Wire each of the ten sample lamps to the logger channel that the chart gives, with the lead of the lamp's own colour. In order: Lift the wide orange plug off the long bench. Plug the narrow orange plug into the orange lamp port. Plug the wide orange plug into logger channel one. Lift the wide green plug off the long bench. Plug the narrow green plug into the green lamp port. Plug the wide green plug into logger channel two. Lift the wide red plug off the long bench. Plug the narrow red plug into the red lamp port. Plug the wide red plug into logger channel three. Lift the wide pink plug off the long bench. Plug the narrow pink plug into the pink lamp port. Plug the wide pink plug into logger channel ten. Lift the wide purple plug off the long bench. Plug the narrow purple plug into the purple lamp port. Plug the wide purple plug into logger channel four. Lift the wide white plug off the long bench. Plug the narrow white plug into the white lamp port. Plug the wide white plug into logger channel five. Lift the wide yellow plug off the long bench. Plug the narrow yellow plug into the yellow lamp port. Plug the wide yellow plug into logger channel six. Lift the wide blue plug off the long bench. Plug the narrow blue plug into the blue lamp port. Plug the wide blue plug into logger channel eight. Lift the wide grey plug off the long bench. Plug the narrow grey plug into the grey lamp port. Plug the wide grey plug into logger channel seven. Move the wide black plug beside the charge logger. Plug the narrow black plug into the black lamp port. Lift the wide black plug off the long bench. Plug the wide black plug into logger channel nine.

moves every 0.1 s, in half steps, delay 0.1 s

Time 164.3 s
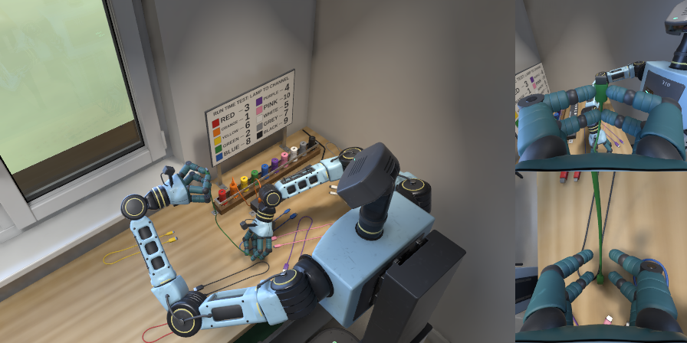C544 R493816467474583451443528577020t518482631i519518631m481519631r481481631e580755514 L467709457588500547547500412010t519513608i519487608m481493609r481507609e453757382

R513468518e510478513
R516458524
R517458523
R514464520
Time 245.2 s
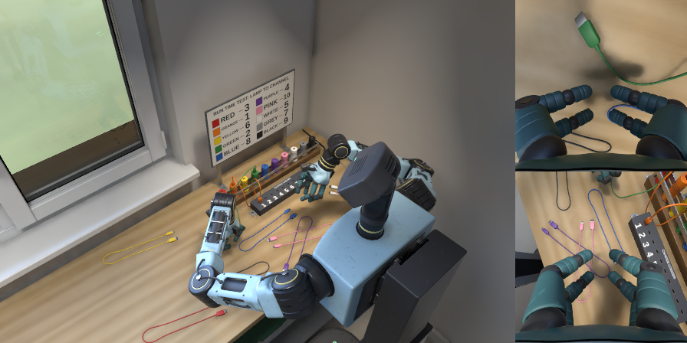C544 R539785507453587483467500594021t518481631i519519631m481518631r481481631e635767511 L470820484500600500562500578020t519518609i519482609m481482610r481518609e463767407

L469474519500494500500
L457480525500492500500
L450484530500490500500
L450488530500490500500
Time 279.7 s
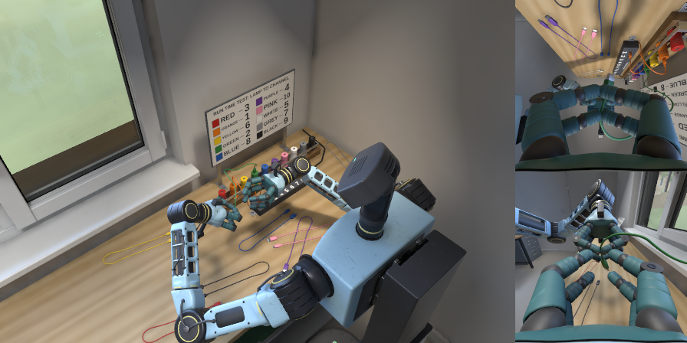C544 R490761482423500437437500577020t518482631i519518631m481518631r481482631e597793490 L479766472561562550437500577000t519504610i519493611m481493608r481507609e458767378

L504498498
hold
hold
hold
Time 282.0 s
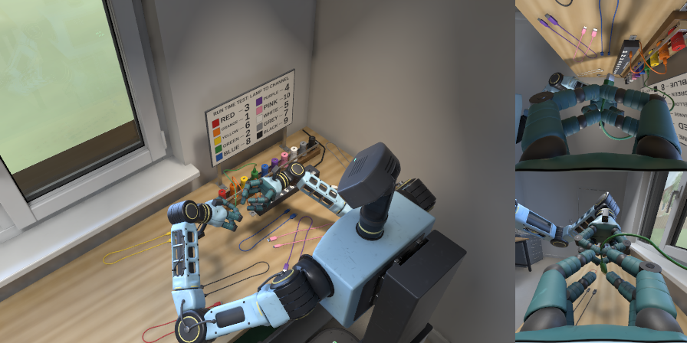C544 R489763482429483431433487573014t518485631i519515630m481515630r481485630e593794485 L479766472561562550437500577000t519504610i519493611m481493608r481507609e458767378

R475506481496488542500t500499501i500502501m500501501r500499501
R480498476499494525500i500501500
R486494480i500501501
R492494484
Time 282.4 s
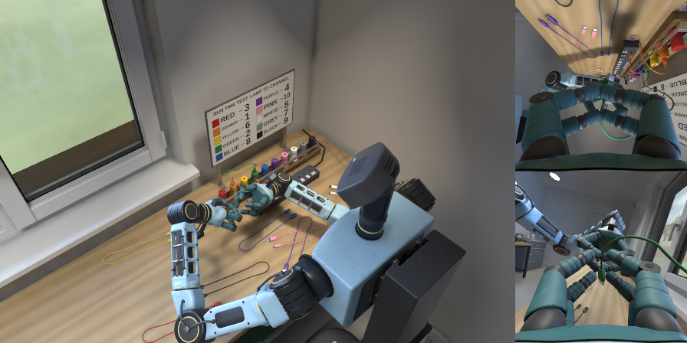C544 R485764479440466427432473569015t518484631i519515631m481515631r481485631e584793480 L479766472561561550437500577000t519504610i519493611m481493608r481507609e458767378

R496496491
hold
hold
hold
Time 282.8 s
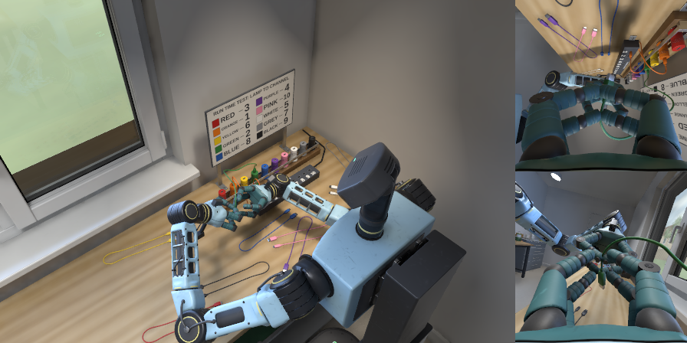C544 R483763477440466427433472568015t518484632i519516631m481515631r481485631e582793479 L479766472561561550437500577000t519504610i519493611m481493608r481507609e458767378

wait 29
R501496497
R500496496
R496492491
R494490487
R492490484
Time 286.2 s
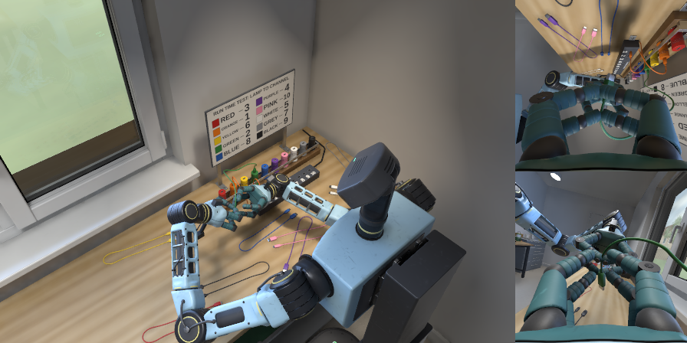C544 R483763477440466427433472568015t518484632i519516631m481515631r481485631e582793479 L479766472561561550437500577000t519504610i519493611m481493608r481507609e458767378

R492490484
R494494487
R496494491
hold
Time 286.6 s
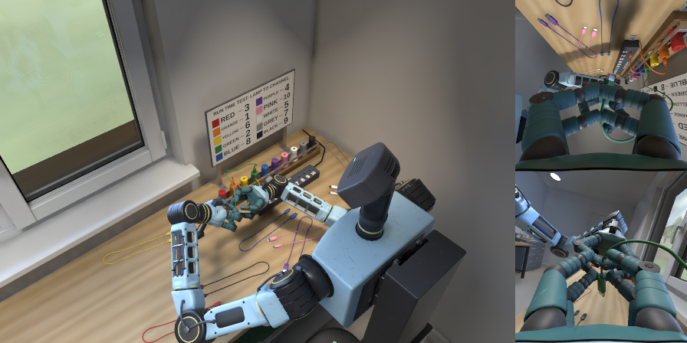C544 R481761474440466427433472568015t518484632i519516631m481515631r481485631e581793478 L479766472561561550437500577000t519504610i519493611m481493608r481507609e458767378

hold
hold
Rt500506500i500495500m500495500r500505500
hold
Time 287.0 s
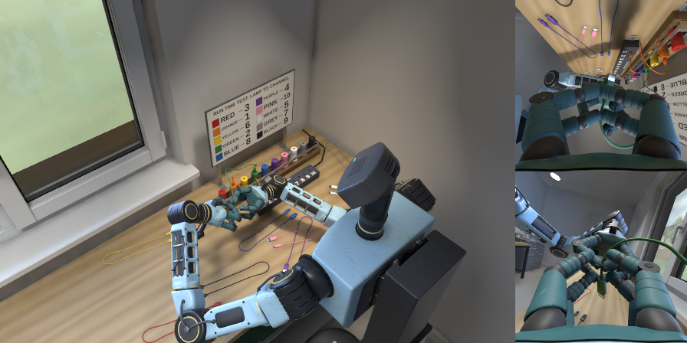C544 R481761474440466427433472568015t518484632i519515631m481515631r481485631e581792478 L479766472561561550437500577000t519504610i519493611m481493608r481507609e458767378

Rt500506500i500495500m500495500r500505500
Rt500506500i500495500m500495500r500505500
Rt500506500i500495500m500495500r500505500
Rt500506500i500495500m500495500r500505500
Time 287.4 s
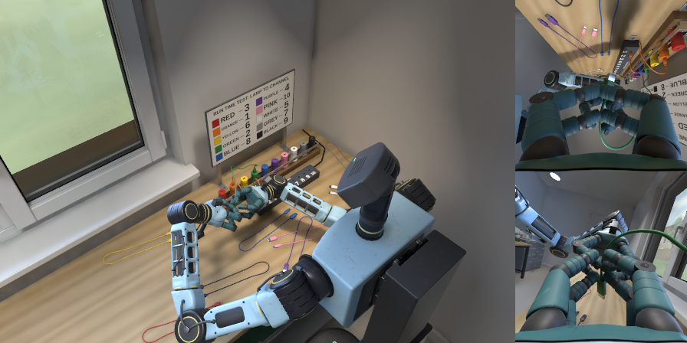C544 R481761474440466427433472568004t518491632i519511631m481510631r481490631e581792478 L479766472561561550437500577000t519504610i519493611m481493608r481507609e458767378

Rt500506500i500494500m500499500r500501500
Rt500506499i500494499m500500499r500500499
Ri500493499
Rt500504498i500495498m500496498r500504498
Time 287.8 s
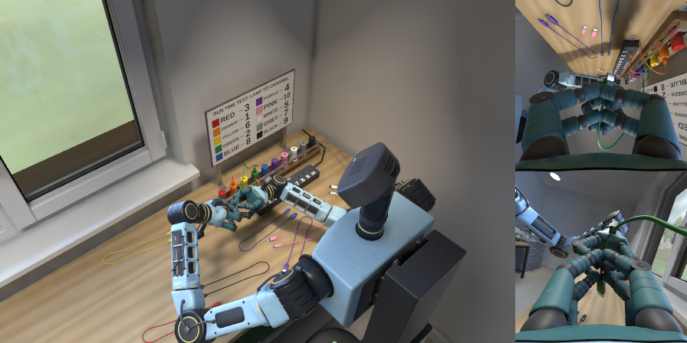C544 R481761474440466427433472568000t518496633i519508633m481510632r481490632e581792478 L479766472561561550437500577000t519504610i519493611m481493608r481507609e458767378

Rt500507497i500490496m500490497r500509497
Rt500510495i500485493m500486495r500514495
Rt500511494i500483491m500484493r500515493
Rt500511494r500515493
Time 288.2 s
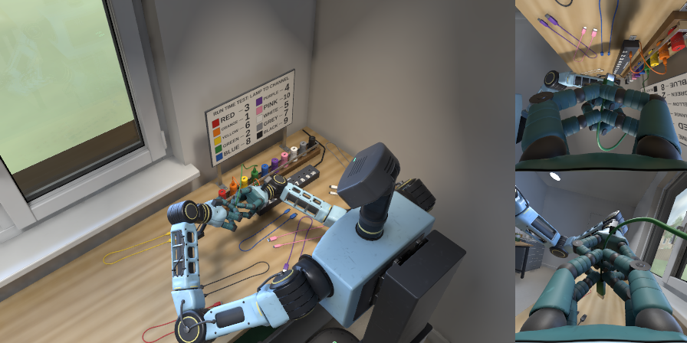C544 R481761474440466427433472568000t518496632i519508633m481508632r481491631e581792478 L479766472561561550437500577000t519504610i519493611m481493608r481507609e458767378

Rr500515493
Ri500484492
hold
hold
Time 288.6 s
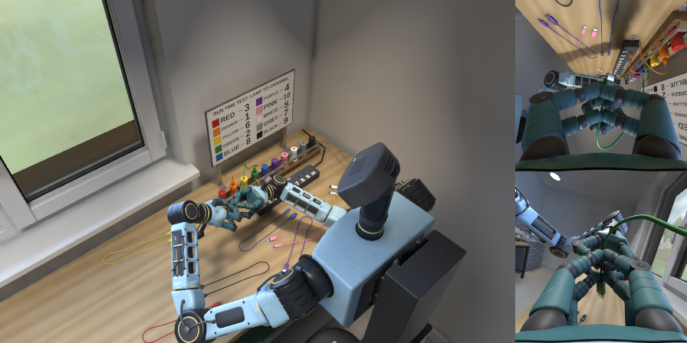C544 R481761474440466427433472568000t518497632i519508632m481508632r481491632e581792478 L479766472561561550437500577000t519504610i519493611m481493608r481507609e458767378

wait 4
Lt500496496i500507494m500504497r500496496
Lt500504498i500499496m500497499r500503498
Lt500511499i500491498m500490500r500510500
Lt500515499i500488499m500488501r500512500
Lt500512500m500488501r500511501
